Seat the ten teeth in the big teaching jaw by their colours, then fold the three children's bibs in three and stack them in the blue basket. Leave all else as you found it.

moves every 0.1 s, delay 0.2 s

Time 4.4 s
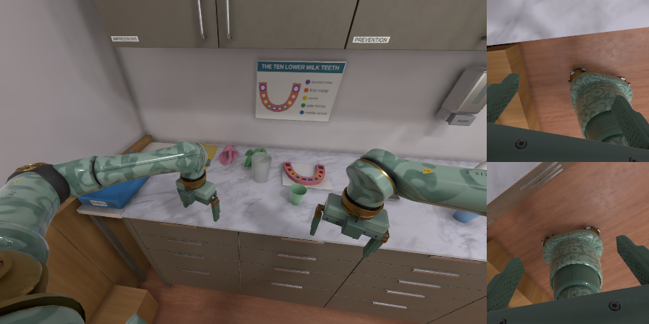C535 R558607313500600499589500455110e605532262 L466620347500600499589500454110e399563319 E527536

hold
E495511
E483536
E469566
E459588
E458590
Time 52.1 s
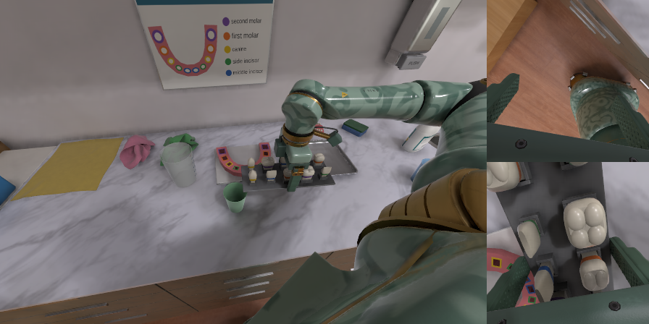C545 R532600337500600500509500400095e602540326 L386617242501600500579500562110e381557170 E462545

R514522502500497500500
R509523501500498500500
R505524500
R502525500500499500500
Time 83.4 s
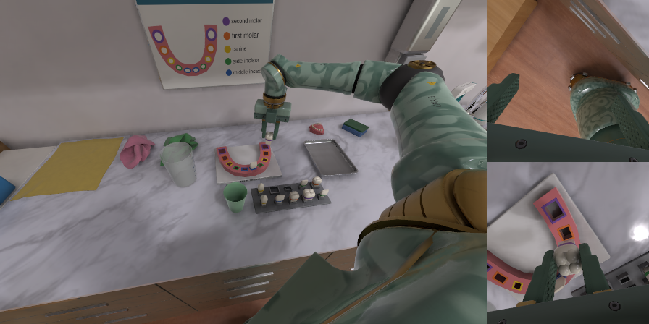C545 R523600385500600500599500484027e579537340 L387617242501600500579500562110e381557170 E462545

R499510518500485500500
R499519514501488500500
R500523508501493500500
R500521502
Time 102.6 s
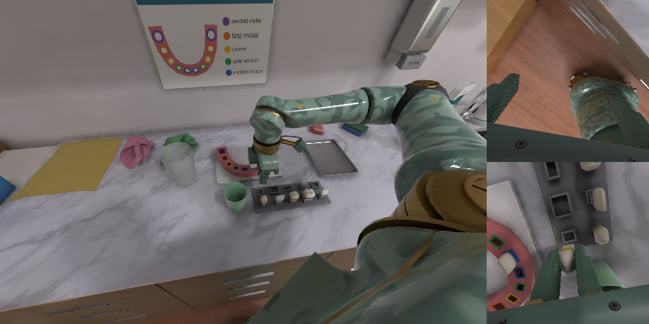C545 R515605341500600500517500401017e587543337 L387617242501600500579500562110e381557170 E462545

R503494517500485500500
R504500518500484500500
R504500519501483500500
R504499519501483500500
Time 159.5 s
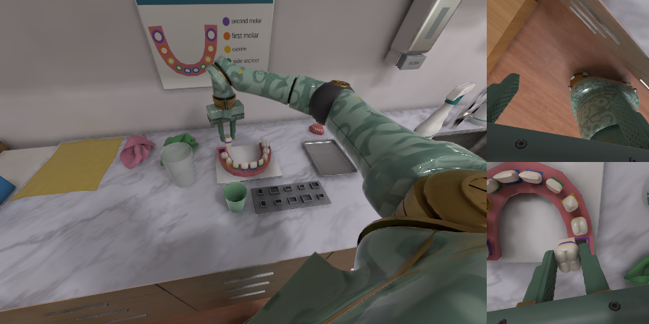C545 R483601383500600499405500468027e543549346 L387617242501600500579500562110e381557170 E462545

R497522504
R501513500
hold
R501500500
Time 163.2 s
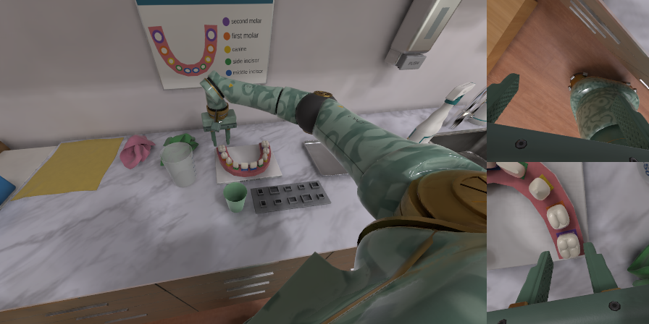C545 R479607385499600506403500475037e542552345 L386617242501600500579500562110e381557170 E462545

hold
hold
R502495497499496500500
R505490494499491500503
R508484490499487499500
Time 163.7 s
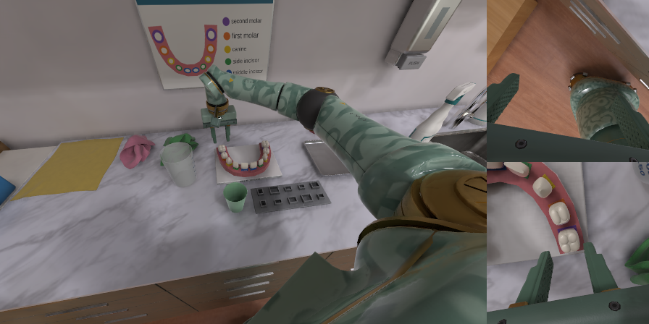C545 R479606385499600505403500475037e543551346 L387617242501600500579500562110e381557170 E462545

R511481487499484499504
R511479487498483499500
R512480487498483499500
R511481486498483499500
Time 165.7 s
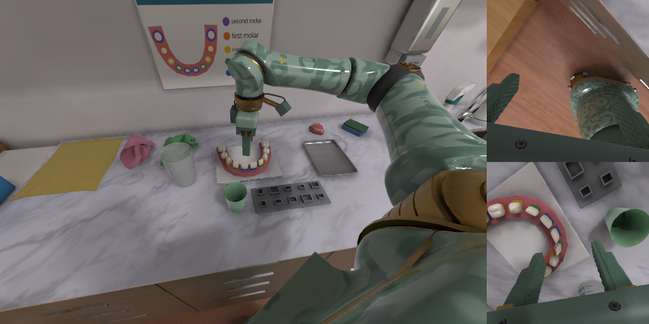C545 R505587352500600501492501400055e577538341 L387617242501600500579500562110e381557170 E462545

R514498481500483500503
R514498481500482499500
R514498481500482499500
R514498481500483500500
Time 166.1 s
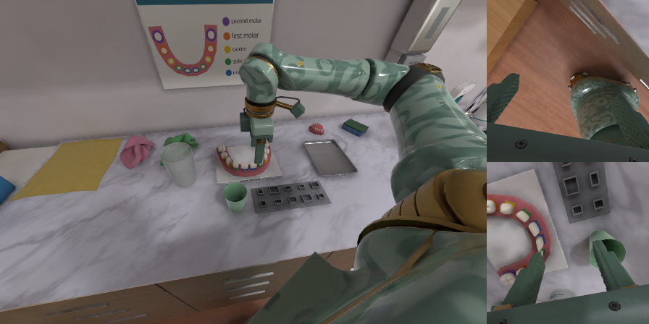C545 R511586344500600500518501402058e584538339 L386617242501600500579500562110e381557170 E462545

R513498481499484500500
R511498484499486500500
R508498488500489499503
R505499494
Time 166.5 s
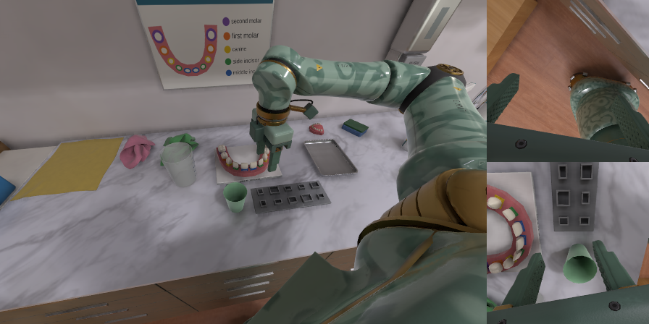C545 R516585337500600501540501408058e588538336 L386617242501600500579500562110e381557170 E462545

hold
R500500500499500500500
R500500499499500500503
hold
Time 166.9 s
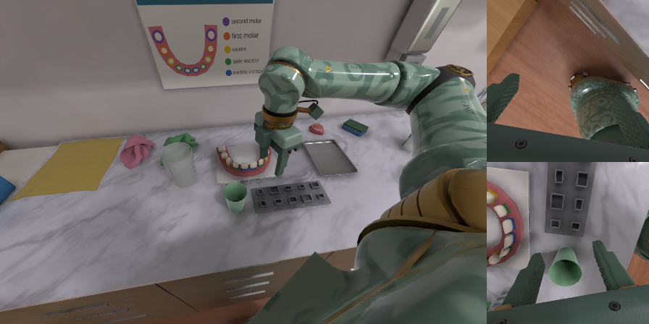C545 R518585334500600500549500413060e590537335 L387617242501600500579500562110e381557170 E462545

R500499500
R500499500
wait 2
E508499
E530498
E563496
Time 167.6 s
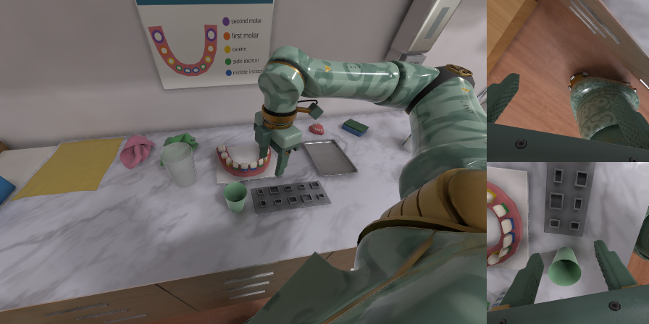C545 R518585333500600500549500413061e590537335 L387617243501600500579500562110e381557171 E462545

E597494
E622492
E632492
E625493
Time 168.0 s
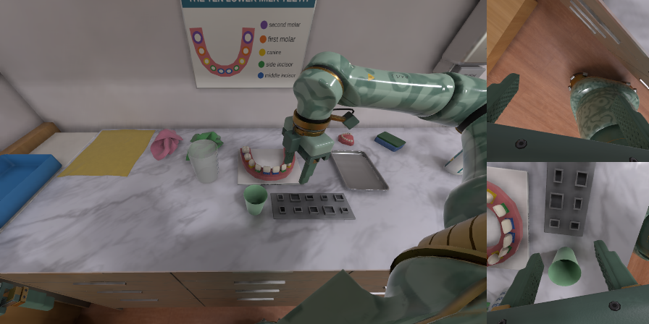C544 R545585325500600500523500403061e614538306 L393617273501600499593500538110e369558205 E478544

E603494
E569496
hold
hold
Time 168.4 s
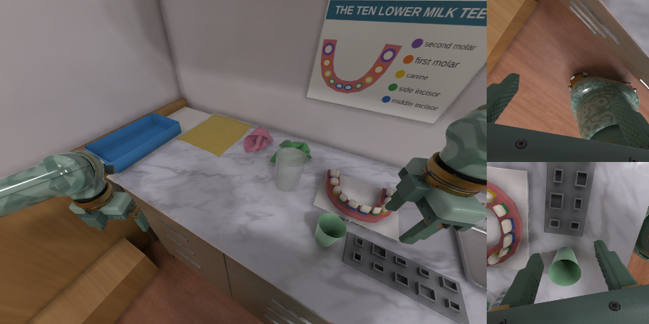C542 R584586291500600500472500404061e636538241 L427618320500600499599500488110e372558273 E507542

hold
hold
hold
hold
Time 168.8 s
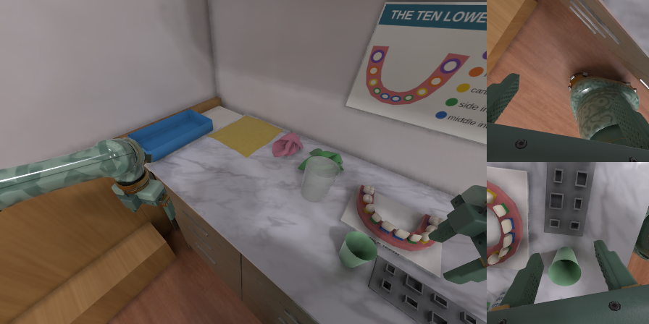C542 R589586283500600500464500407061e636538229 L434618326500600499598500479110e376558283 E512542

L502491500500504500495
L505481500500509500487
L508472499500513500500
L510467499501516500493
L511467500501518500500
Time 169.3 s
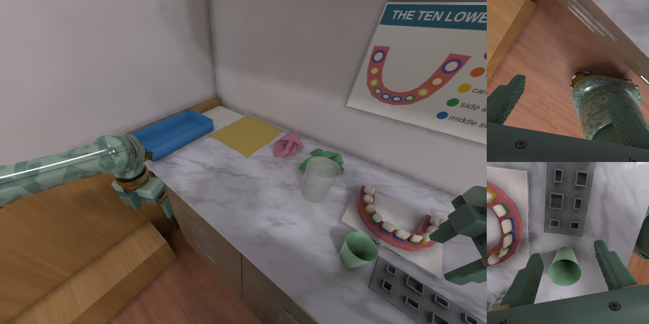C542 R589586283500600500464500407061e636538229 L436613326500600499596500471097e376557285 E512542

L512471501500518500495
L514478503500518500500
L514485504500517500495
L515491504500517500500
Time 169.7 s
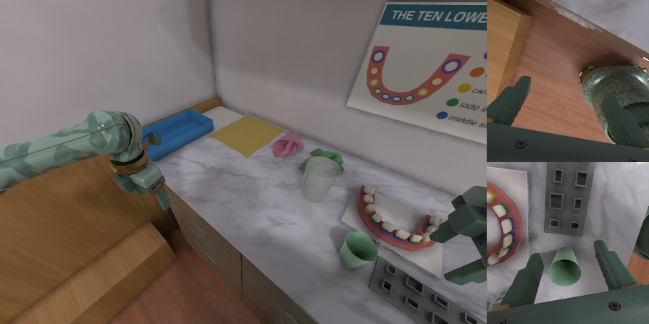C542 R589586283500600500464500407061e636538229 L441600326500600500585500447085e379554290 E512542

L515494505500518501496
L516494505500518501500
L516494505500518500495
L516494505500518500500
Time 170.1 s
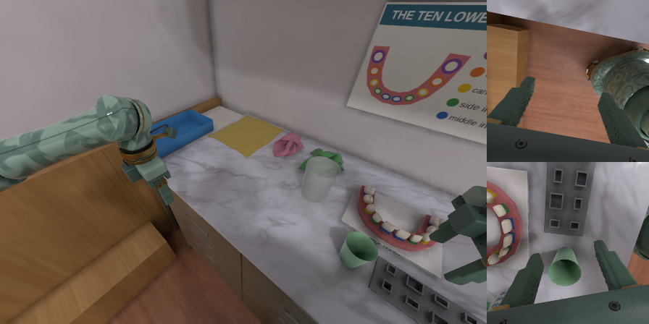C542 R589586283500600500464500407061e636538229 L447596328500600500568500426076e385555296 E512542

L515495505500517500495
L515495505500517500500
L516494505500518500496
L516494504500518500500
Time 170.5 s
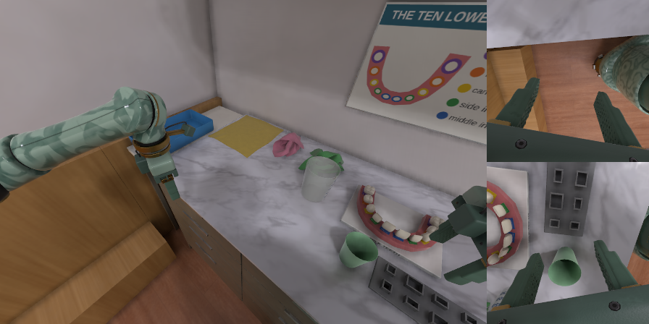C542 R589586283500600500464500407061e636538229 L453594330500600500549500413066e389555300 E512542

L516494504500517500495
L516494505501518500500e516505510
L516494505500518500496
L515495505500517500500
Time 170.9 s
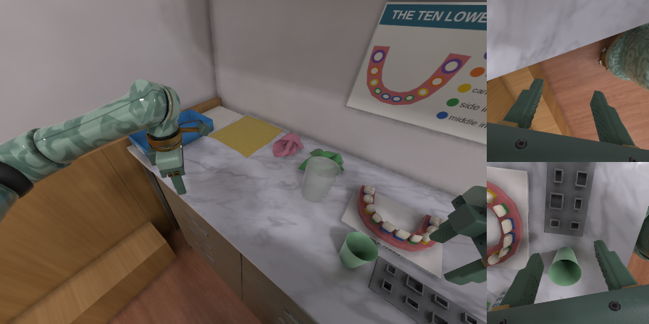C542 R589586283500600500464500407061e636538229 L461591333500600500521500402057e398556306 E512542

L515494505500517500497e513495509
L513495504500515500500e510496507
L510496503501511500500e508497505
L505498501e504500502
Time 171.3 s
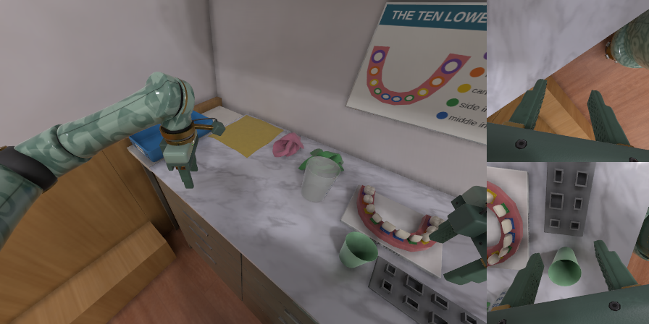C542 R589586283500600500464500407061e636538229 L467589335500600500495500400050e404556310 E512542

L501499500500502500500
hold
hold
L500499499
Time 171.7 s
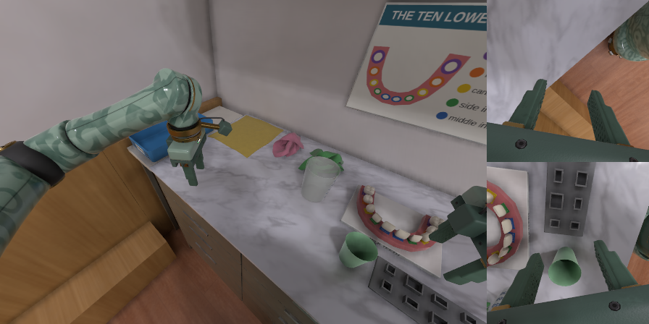C542 R589586283500600500464500407061e636538229 L469589336500600500488500401050e405556311 E512542

B502505498
B506514494
B510524489
B514534486
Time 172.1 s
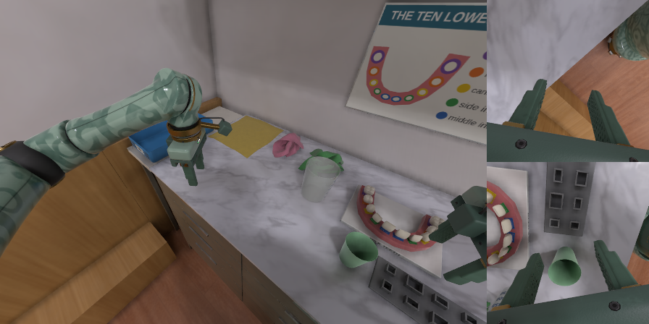C541 R588586284500600500464500407061e635538230 L469588336500600500488500401050e404555312 E512542

B518542482
B522549479
B524554476
B526559474
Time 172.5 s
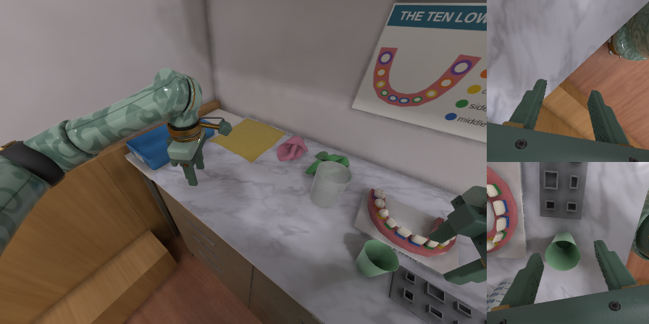C542 R589586284500600500464500407061e636538230 L469588336500600500488500401050e405555311 E512542

B527560474
B527561474
B526560474
B525558475
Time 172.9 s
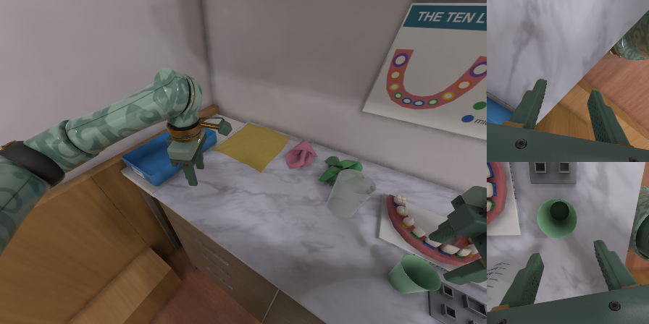C542 R589586283500600500464500407061e636538229 L469588336500600500488500401050e405555311 E512542

B523554477
B521547480
R501500499501500500500 B518540482
B513531486
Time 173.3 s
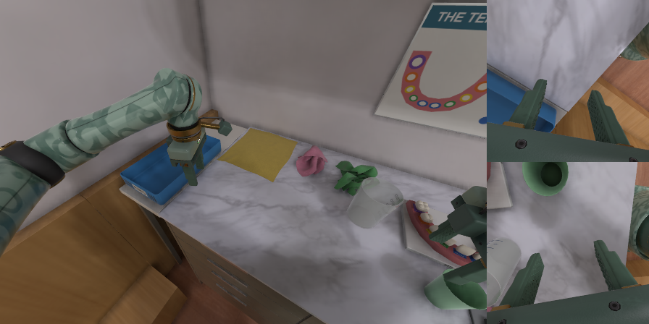C542 R589586283500600500464500407061e637538229 L469589336500600500488500401050e405555311 E512542

B509522491
B505512495
hold
hold
